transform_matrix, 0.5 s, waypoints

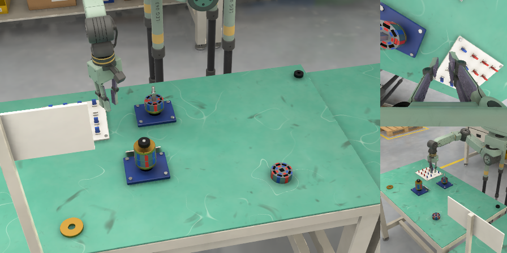R 577 -363 94, 0 0 -100, 49 -87 0, 23. Base. Camera 1831 -388 1088, -73 16 -67, 21 98 0
matrix: 0.873 0.488 0.001 0.577 0.488 -0.873 0.004 -0.363 0.003 -0.003 -1.000 0.094; gripper: 0.023
base: 0.000 0.000 0.000

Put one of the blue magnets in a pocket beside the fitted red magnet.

matrix: 0.999 0.048 0.000 0.578 0.048 -0.999 0.003 -0.407 0.000 -0.003 -1.000 0.074
